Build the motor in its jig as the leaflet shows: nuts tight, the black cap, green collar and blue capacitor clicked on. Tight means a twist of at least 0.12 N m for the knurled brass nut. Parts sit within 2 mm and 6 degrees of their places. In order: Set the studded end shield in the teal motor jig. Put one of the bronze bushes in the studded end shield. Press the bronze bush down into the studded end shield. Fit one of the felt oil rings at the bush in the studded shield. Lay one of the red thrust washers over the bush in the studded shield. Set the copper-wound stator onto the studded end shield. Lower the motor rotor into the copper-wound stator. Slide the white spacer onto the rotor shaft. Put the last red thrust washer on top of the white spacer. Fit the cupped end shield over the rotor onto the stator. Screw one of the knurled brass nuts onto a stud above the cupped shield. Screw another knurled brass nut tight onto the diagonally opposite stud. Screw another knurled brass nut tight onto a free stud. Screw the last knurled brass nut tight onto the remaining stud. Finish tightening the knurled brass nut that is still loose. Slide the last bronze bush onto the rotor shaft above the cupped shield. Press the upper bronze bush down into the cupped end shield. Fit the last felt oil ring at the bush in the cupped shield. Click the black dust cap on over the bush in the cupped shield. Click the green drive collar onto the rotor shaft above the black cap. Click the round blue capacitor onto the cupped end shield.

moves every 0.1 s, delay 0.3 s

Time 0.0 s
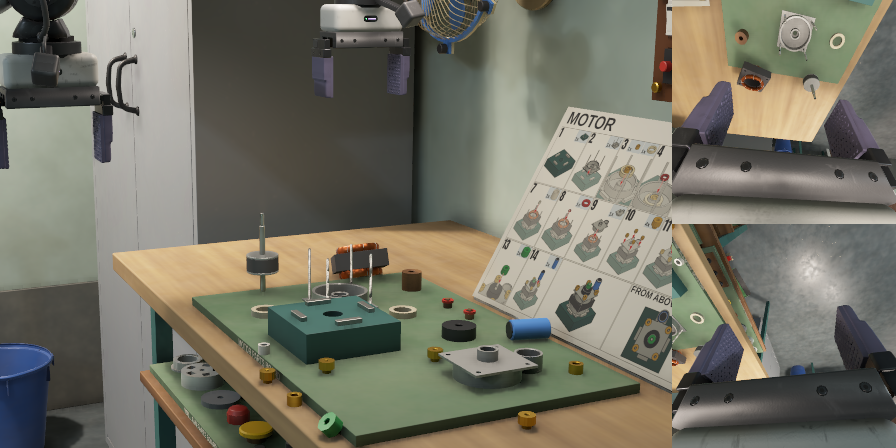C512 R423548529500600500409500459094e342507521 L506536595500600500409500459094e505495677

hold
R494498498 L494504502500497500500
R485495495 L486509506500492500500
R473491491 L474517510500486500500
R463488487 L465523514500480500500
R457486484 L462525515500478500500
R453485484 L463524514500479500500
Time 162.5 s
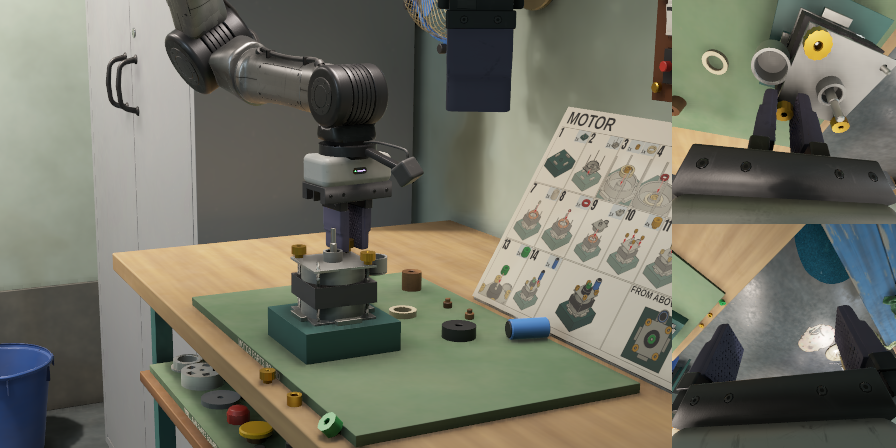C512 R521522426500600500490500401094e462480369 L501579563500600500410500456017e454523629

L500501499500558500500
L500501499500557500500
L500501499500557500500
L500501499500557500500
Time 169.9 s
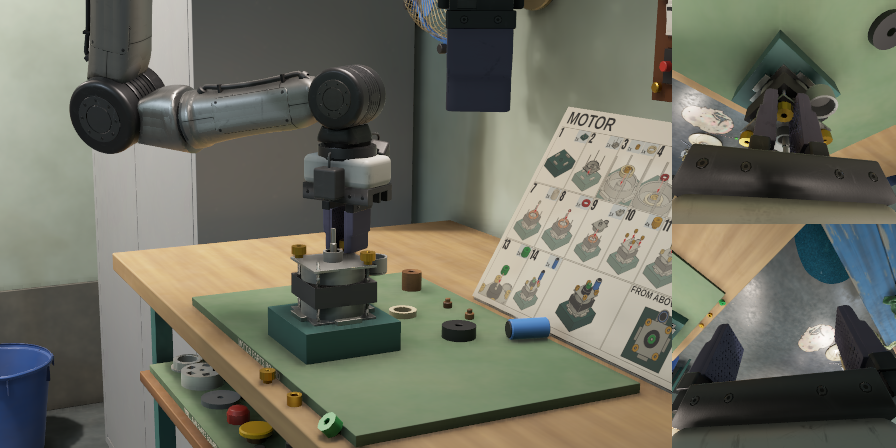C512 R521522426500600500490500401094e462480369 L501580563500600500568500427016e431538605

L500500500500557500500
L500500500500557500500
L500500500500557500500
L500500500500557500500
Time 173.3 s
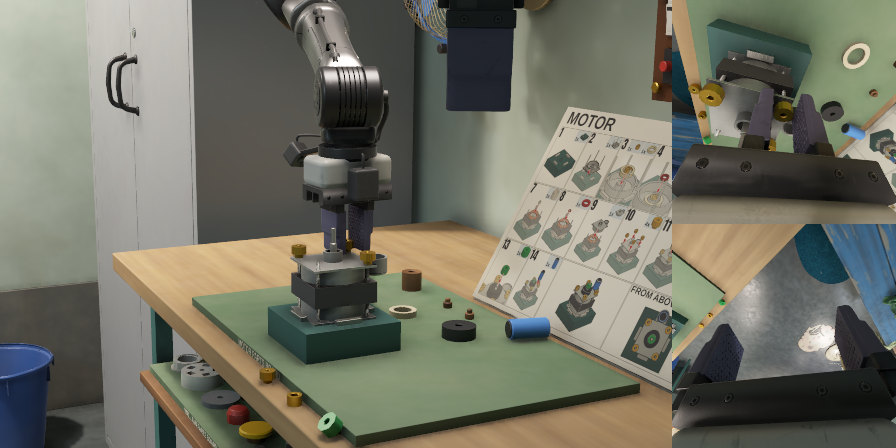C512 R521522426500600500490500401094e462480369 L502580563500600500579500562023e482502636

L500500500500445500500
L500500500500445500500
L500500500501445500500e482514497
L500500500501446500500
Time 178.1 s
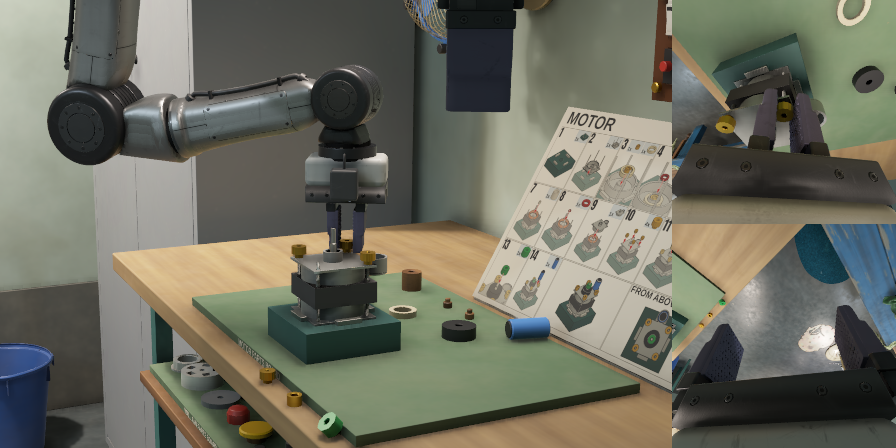C512 R521522426500600500490500401094e462480369 L501580563500600500595500469017e426541593

L500500499500557500500
L500500499500557500500
L500500500500557500500
L499500500500556500500
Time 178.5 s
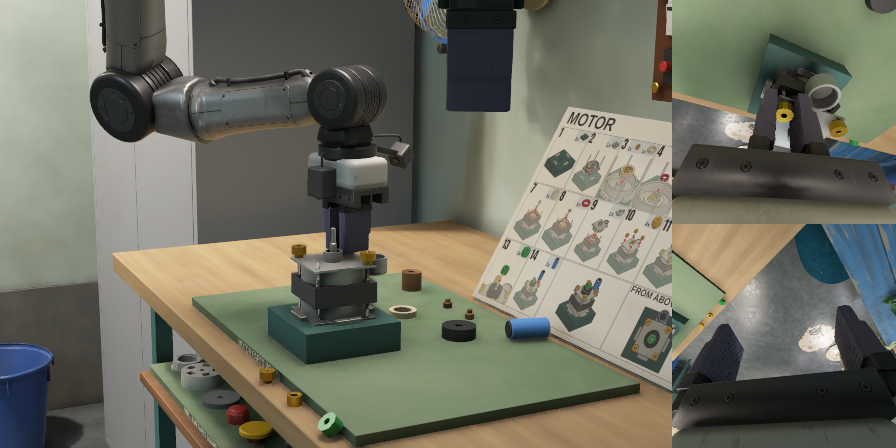C512 R521522426500600500490500401094e462480369 L501580563500600500550500413017e433537609

L499500500500557500500
L499500500500557500500
L500500500501557500500
L500500500501557500500
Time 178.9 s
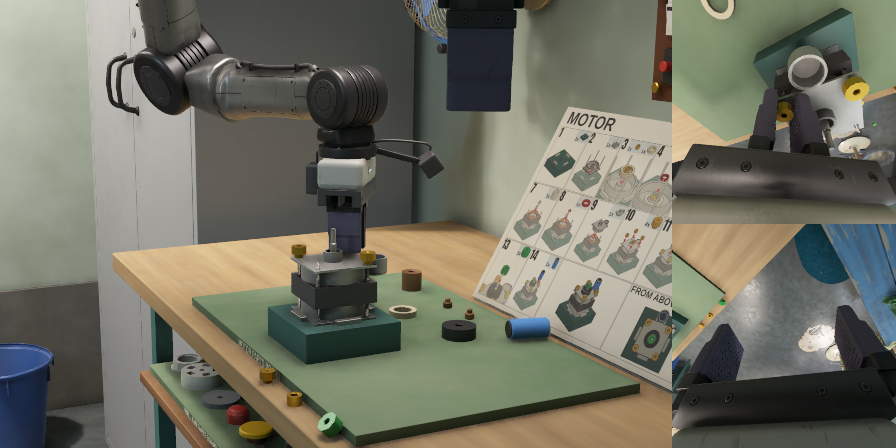C512 R521522426500600500490500401094e462480369 L502580563500600500469500405017e445528623

L500500500500557500500
L500500500500557500500
L500500500500557500500
L500500500500556500500
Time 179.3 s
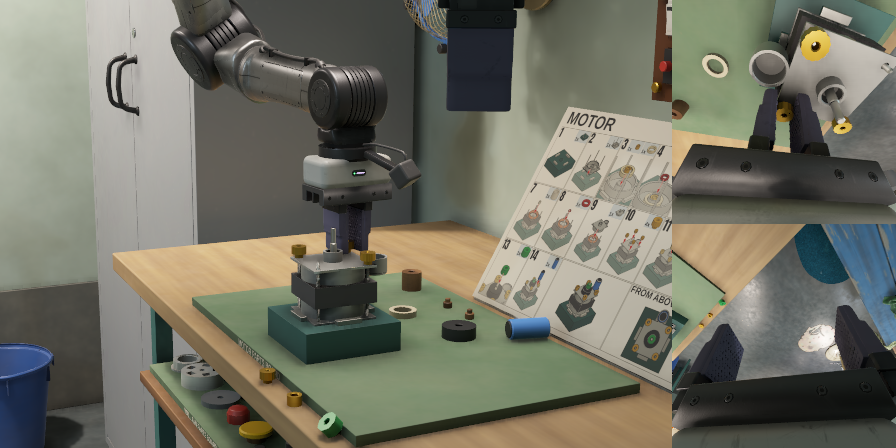C512 R521522426500600500490500401094e462480369 L501580563500600500405500469017e459519632

L500500500500557500500
L500500500500557500500
L500500500500557500500
L500500500500557499500
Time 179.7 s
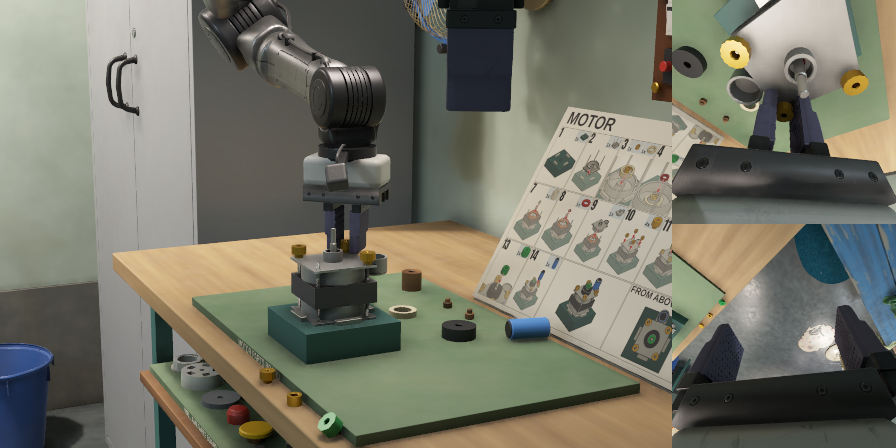C512 R521522426500600500490500401094e462480369 L501580563500600500413500549017e468513635

L500500500500557499500
L500500500500557500500
L500500500500557500500
L500500500500557500500
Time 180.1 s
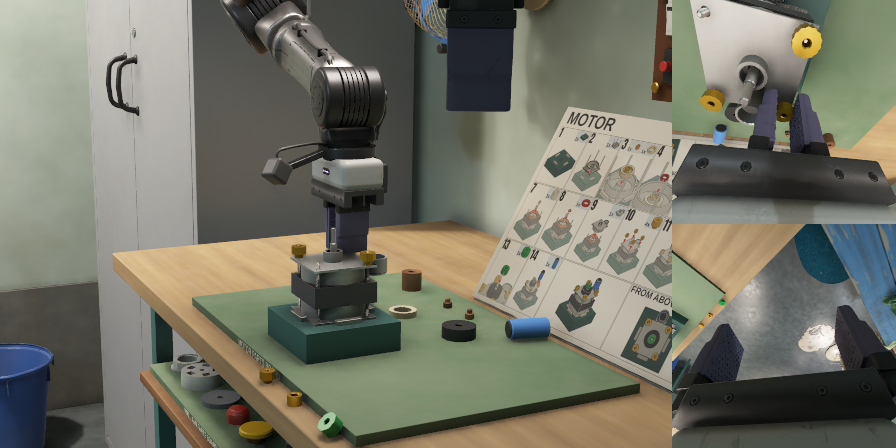C512 R521522426500600500490500401094e462480369 L501580563500600500468500595017e474509636

L500500500500558500500
L500500500500554500500
L500500499500534500500
L500500499500513500500
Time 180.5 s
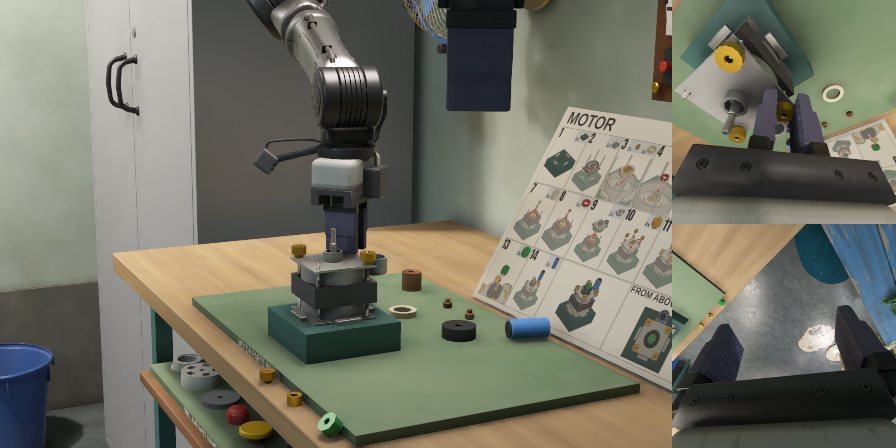C512 R521522426500600500490500401094e462480369 L501580563500600500548500587017e480504636

hold
hold
hold
hold
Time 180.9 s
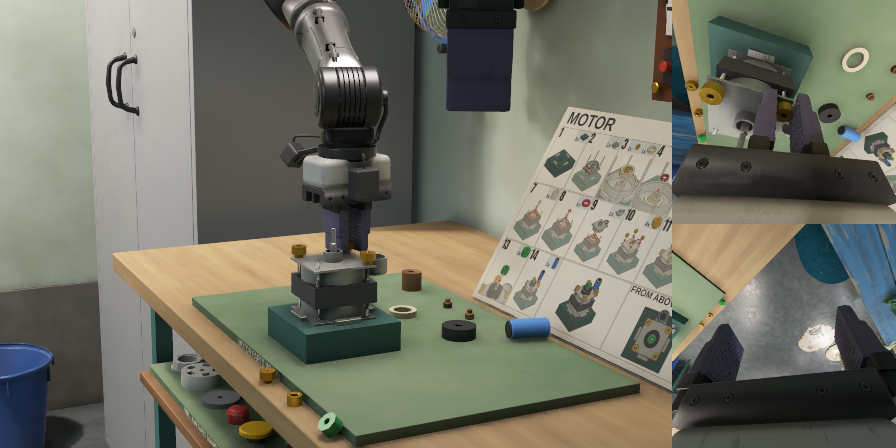C512 R521522426500600500490500401094e462480369 L501580564500600500586500552017e484501636

L500500499500500500510
L500500499500500500506
hold
L500500499500497500500
L500500499500478500500
L500500500500458500500
L500500501500447500500
L500500501500445500500
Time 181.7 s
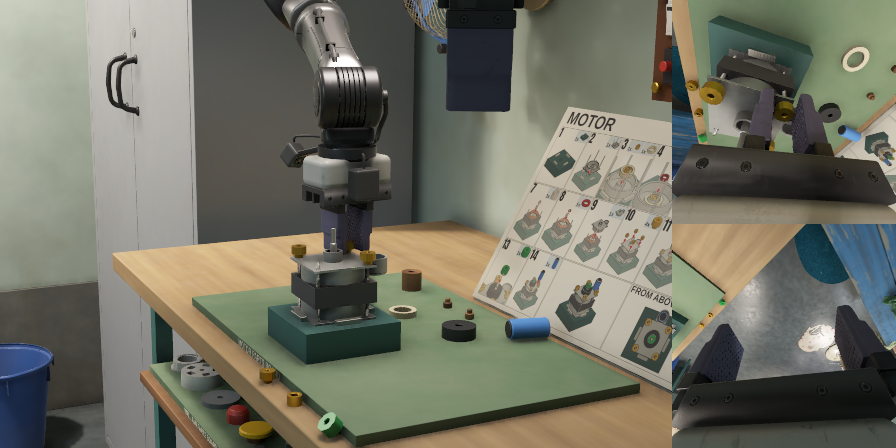C512 R521522426500600500490500401094e462480369 L501580563500600500585500553023e484501636

L500500500500445500500
L500500500500445500500
L500501500500445500500e482514498
L500500500501446500500
